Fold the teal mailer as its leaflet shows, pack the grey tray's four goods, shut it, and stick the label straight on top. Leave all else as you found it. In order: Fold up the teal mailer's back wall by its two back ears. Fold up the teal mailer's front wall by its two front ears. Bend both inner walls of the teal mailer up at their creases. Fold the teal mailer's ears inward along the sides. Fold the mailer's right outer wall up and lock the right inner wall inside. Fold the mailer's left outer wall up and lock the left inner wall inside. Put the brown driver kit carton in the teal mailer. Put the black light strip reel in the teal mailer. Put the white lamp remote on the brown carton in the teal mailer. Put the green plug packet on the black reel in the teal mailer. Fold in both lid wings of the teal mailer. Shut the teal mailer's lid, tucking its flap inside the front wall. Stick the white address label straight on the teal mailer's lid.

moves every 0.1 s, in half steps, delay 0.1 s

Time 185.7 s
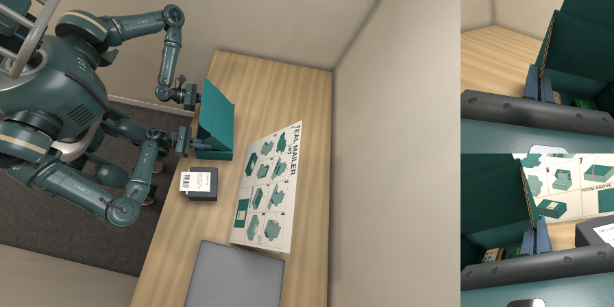C566 R488694340599508494494501400002e426671271 L490695394600509497497499400002e445655462

hold
R502498500500500502500
L500500500500500500500
hold
hold
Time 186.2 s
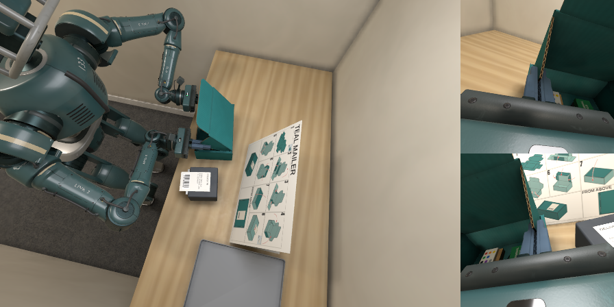C566 R488694341599508494494501400002e426671271 L490695394600508497497499400002e445655462

R502500500
L500502500500500500518
hold
hold
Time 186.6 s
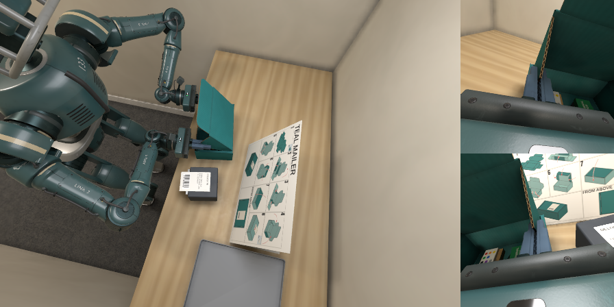C566 R488694341599509494494501400002e426671271 L490695394600509497497498400007e445655462

L502500500
hold
hold
L500498500
L475498501502500500500e490514510
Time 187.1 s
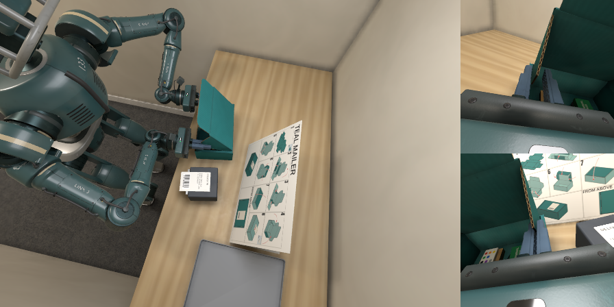C566 R488694341599509494494501400002e426671271 L490695394600509497497498400020e445655462

L444498505504502501540e476532520
L452502527507500504540e459528541
L484506552517500505540e450502559
L523508578527500507540e443468570
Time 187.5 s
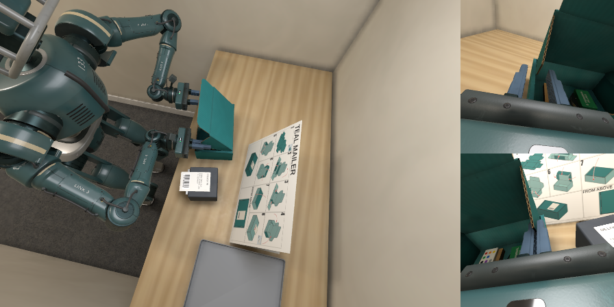C566 R488694341599509495494501400002e426671271 L482695398599511497497503400038e440660466

L551508594533502511540e437446571
L566502601539502518539e431436568
L567490595544504525500
L561476575545506531500
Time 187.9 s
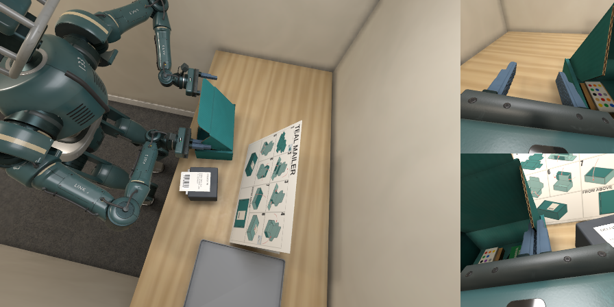C566 R488694341599509494494501400002e426671271 L494695420597524500492533406079e423647484

L555462554544508537500
L544448523539512542500
L533440498534514545500
L520436473529518549500
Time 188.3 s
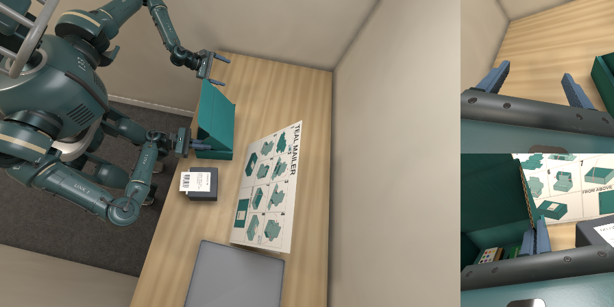C566 R488694341599509494494501400002e426671271 L504686427588547503475552418091e418640487

L511436457527520550500e550436465
L501436441524524552500
L494436427520528551500
L486440418517530550500
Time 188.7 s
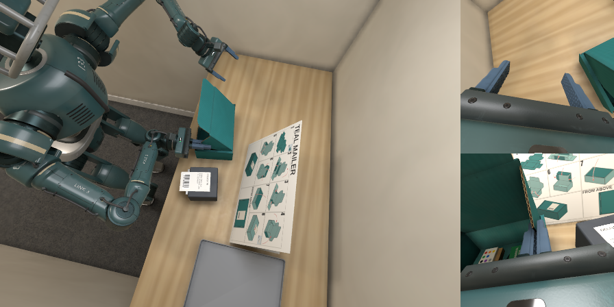C566 R488694341599509494494501400002e426671271 L506672417567574502444551435091e427628480

L483444413515532550500
L477450408513536549500
L476456406511538547500e553454407
L474462403511540545500e548462399
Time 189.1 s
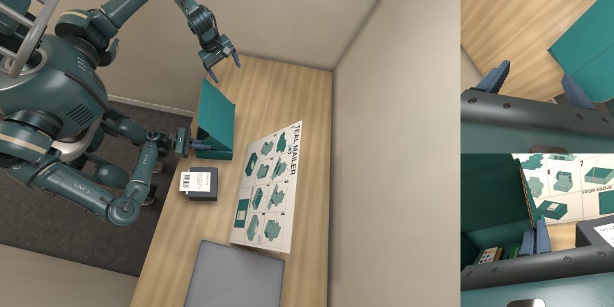C566 R488694341599509494494501400002e426671271 L502660398536593498415531457091e440615464

L472466403510542543500e545474395
L470474404508542542500e540482392
L471482409506544540500e532488390
L478502428504536529500
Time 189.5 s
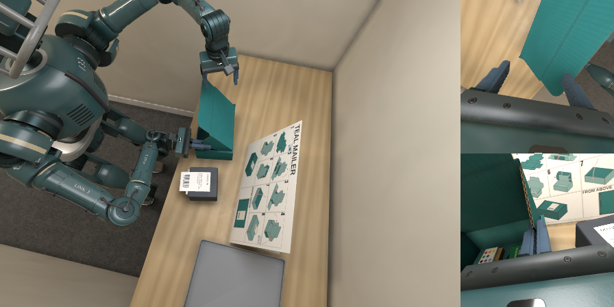C566 R488694341599509494494501400002e426671271 L496653377504600498401504488091e449609442

L487526455502522519500
L494526480500510508500
L497514493
L500502500
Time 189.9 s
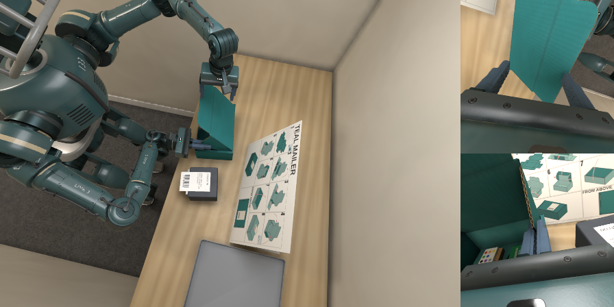C566 R488694341599509494494501400002e426671271 L493657369491600500400491503091e454611429

L502500502500500500500
hold
L500502500
L502518500
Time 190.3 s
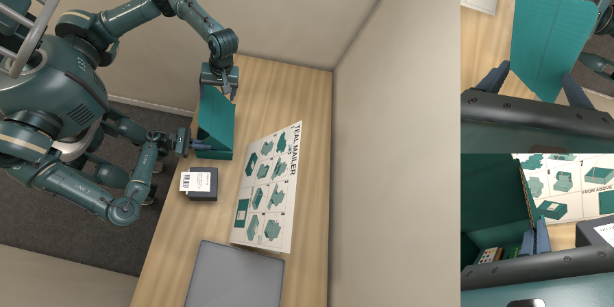C566 R488694341599509494494501400002e426671271 L493657369491600500400491503091e454611429

L508540502500504500500
L499550504
L483548503500502500495
L475548503e500510522
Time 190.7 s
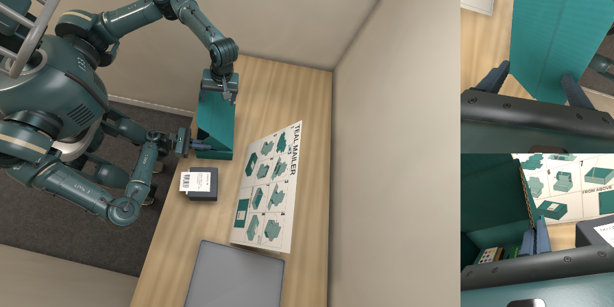C566 R488694341599509494494501400002e426671271 L493665369491600501401491505090e455614430

L477556502500500500479e500512518
L485564503500500502500
L491566502502500502476
L504554501502500492500
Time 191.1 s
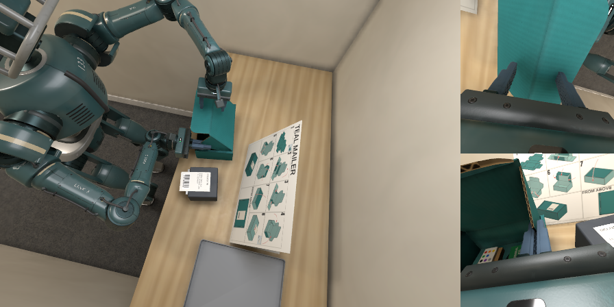C566 R488694340599509494494500400002e426671272 L488675370488599500401488506064e455617433

L510538500499500473482
L512524500498500461500
L512518500499500455492e486480528
L512516500498500467500
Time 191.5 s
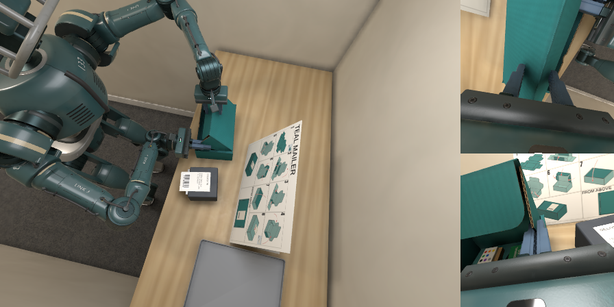C566 R488694340599508494494500400002e426671272 L490681369508600500401508506039e455619437

hold
hold
hold
R500498502502498500516
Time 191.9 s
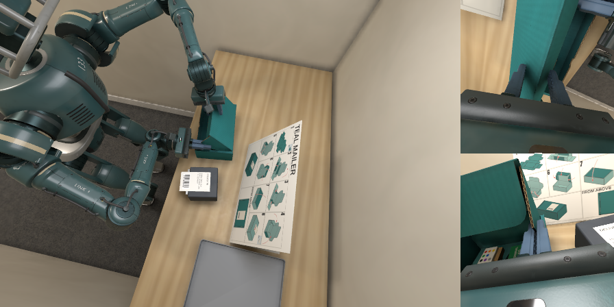C566 R488694340599509494494500400002e426671272 L491682369519598499402519506039e453617439

L502506502500498498503
hold
hold
L502504500500500500497
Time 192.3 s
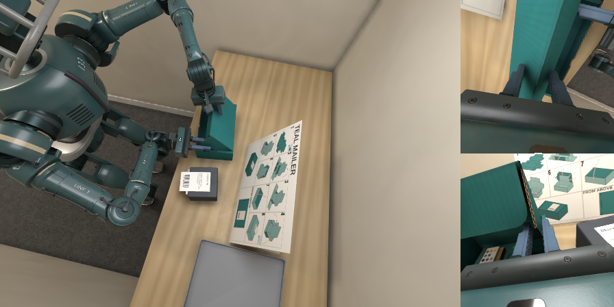C566 R488694341599509495494501400018e426671271 L491682369519598499402519505042e453617439

hold
hold
R476500499
R443496501
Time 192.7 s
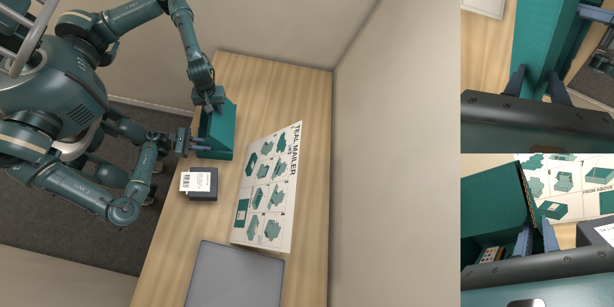C566 R488694341599509494494501400018e426671271 L491682369519598498402519506040e453617439

R436490485e487504481 L500508502501500496500
R455486460e483486462 L496512501500500490500
R477484442e476476446 L492516500499502484500
R486484436e469474441 L492520500500502480500
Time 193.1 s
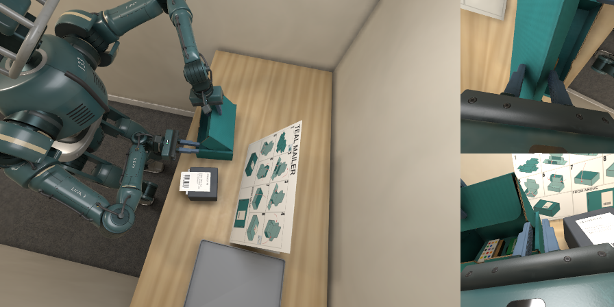C566 R476692335599509495494501400018e423671267 L490683369524597498403524506040e453617440

R492488449 L489526502499500473500
R498492471 L487532504498500469500
L485536503498500467500
L485538503499500465522
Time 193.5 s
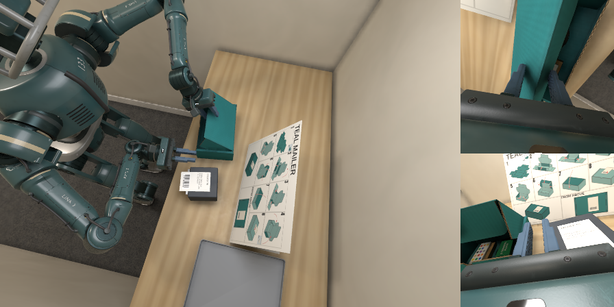C566 R475689327599509495495501400018e417667257 L487688370544590497410544506040e452616442

R500500498 L485536501498500467500
L487532502497500473500
L487522502499500494500e504506491
L487512502502500519500e498492500
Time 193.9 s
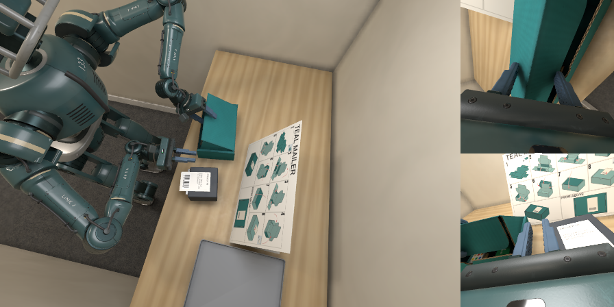C566 R475689326599509495494501400018e417667256 L484695370561579496421562505063e454620441

L485504501504500533500e495488505
L484502501503500537500
L483502503502500539500
L483502503502500539504
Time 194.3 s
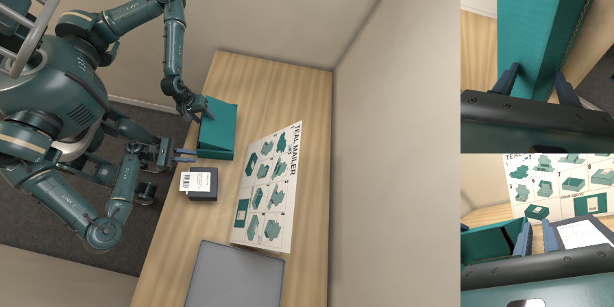C566 R475689326599509495494501400018e417667256 L481695370542591497410542507062e453618441

L482512500503500537500
L482522500501500535500
L484532501501500527500
L487536502501500515500
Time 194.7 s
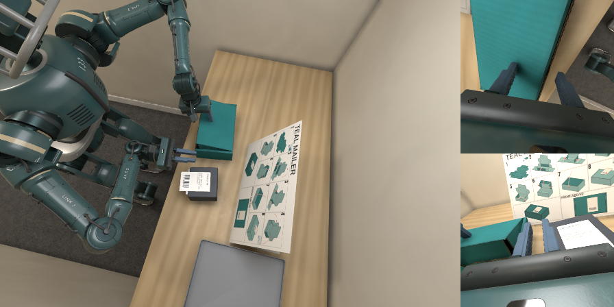C566 R475689326599509495494501400018e417667256 L477699370516599498402516507067e454621442

L492534500
L496528501
L498518500
hold
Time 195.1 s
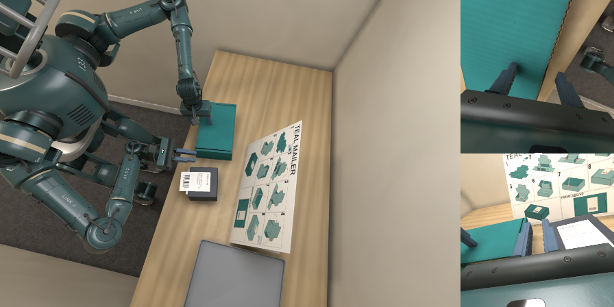C566 R475689326599509495494501400018e417667256 L476704371514599499401514507067e455624441

L500504500
hold
R500502500498500500512 L500502500500500500462
R474508489482498497500 L502476500498498500500e495482503
R438518473459494492500 L506438499496494501500e487464512
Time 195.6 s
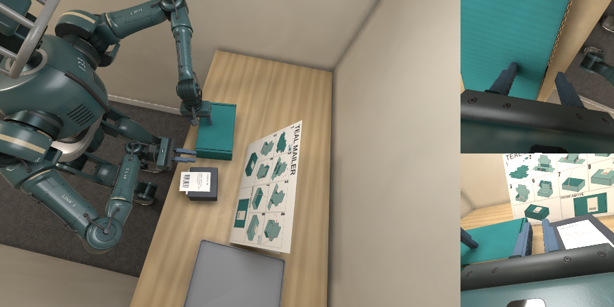C566 R475689326599509495494501400022e417667256 L476704370514599499401514507063e455625441

R427524467443490491500e463510470 L524430491486482499500
R439530470438492492500e449528468 L543452480474468499500
R456534475440496496500e446536475 L556472476467458500500
R467536481439498498500e460528484 L560476475464454497500
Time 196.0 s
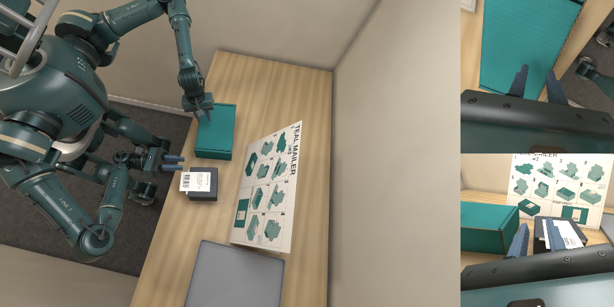C566 R462694320600502498498465406030e410669251 L481693368515598490401515493029e453620444

R479532484438500502500e469520490 L562476474464452497500
R485528485438502504500e479514494 L562476476464452497500
R487524483437504508500e479514494 L562476476464454497500
R487518483438504512500e485508493 L562476476464454497500
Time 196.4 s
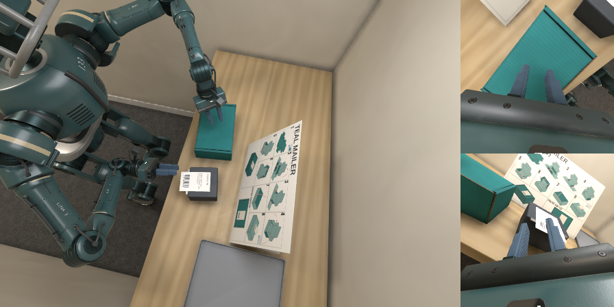C566 R457701316600501497499427432030e403674248 L494688363523593472411509456029e453622447

R483506482440504515500e487500491 L544480482474466499500
R477498481442504517500e482500490
R471490480443504519500e482498488 L502498498
R470482478447504520500e481496484
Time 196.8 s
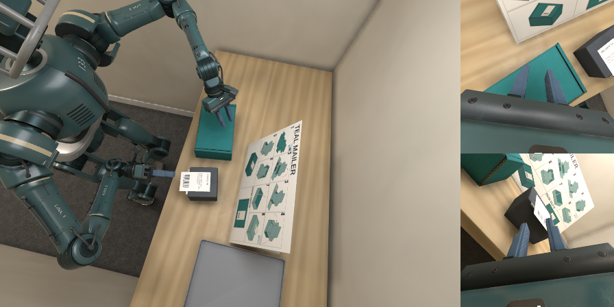C566 R452703312599511490508404475030e398675245 L503684359532587462424499435029e453624447

R494486478464502515500e484492487
R528498483482502509500
R534502491
R517502497498500500500
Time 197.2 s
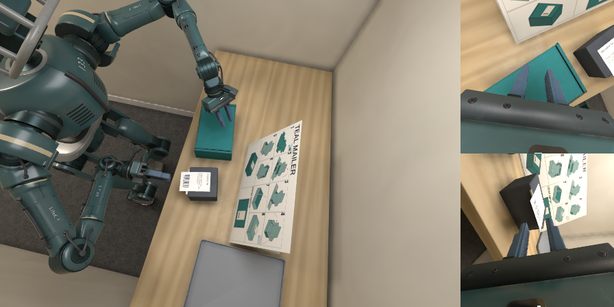C566 R452701308597517485517402497030e397673243 L503684359532587462424500435029e453624447

hold
R500500500
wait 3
R498500502 L498500500
hold
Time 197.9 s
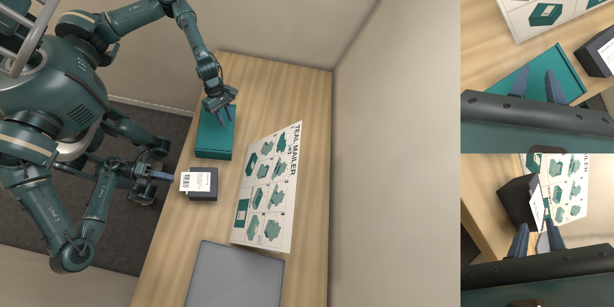C566 R454701308597517485517401497030e397673243 L503684359532587462424500435029e453624447

hold
hold
R523504498
R542506494
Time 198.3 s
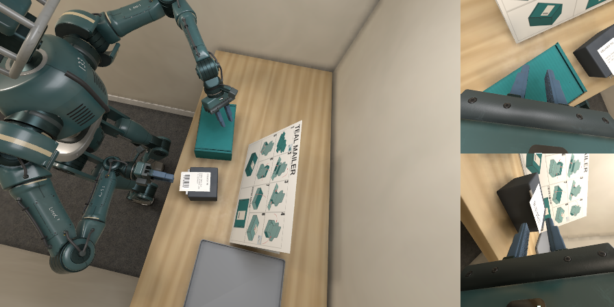C566 R454701308597517485517402497030e397673244 L503684359532587462424500436029e453624447

R548508493500498500500
R540508494
R523504496
hold
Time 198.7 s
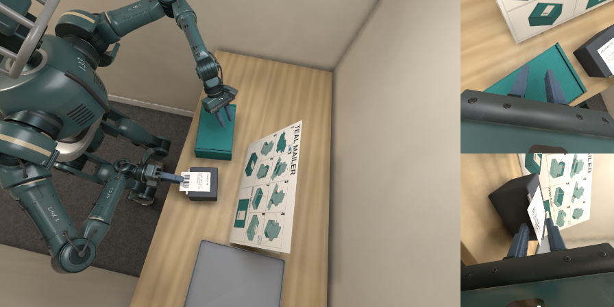C566 R464703307598517486517401498030e399671244 L503684359532587462424500435029e453624447

R500500500
R500500500500500500470
hold
hold
hold
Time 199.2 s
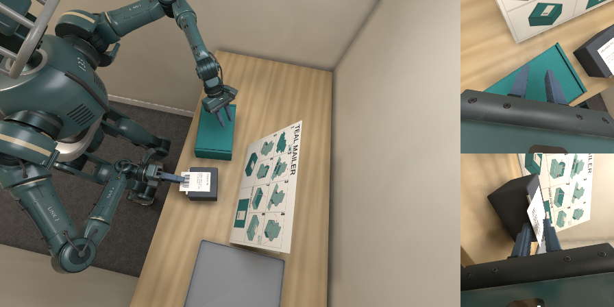C566 R464703307598517486517401498017e399671244 L503684359532587462424500435029e453624447

hold
hold
hold
hold
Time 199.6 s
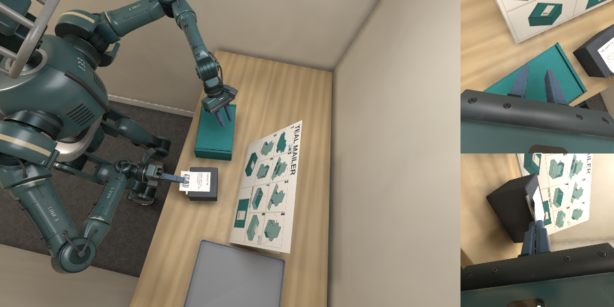C566 R464702307598516486516401498000e399671244 L503684359532587462424500435029e453624447

R492486500
R485466501e501484494
R476444506e504478493
R475436511e507482495
